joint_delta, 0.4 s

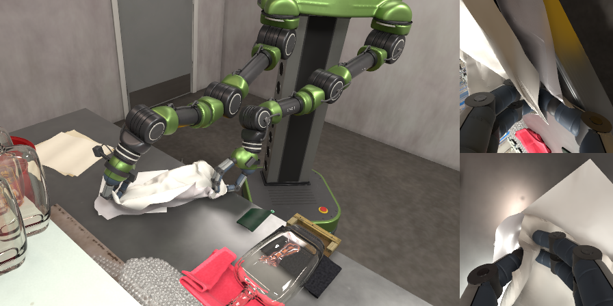R joints 39 66 40 -11 -66 163, 632 -762 795, -24 -29 -93, -87 49 7, 0, tips 0 -4 146, 12 5 148, -12 4 147. L joints -55 70 22 -18 -73 -20, 592 -472 777, 43 -70 -57, 14 68 -72, 0, tips 0 6 143, 12 -6 146, -12 -4 146. Torso joints 335. Camera 1350 -570 1403, -83 13 -55, 11 99 7

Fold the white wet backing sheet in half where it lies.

R507537426494555510500t500517491i500485492m500488494 L500500496501504503500t500490495i500509495m500511495
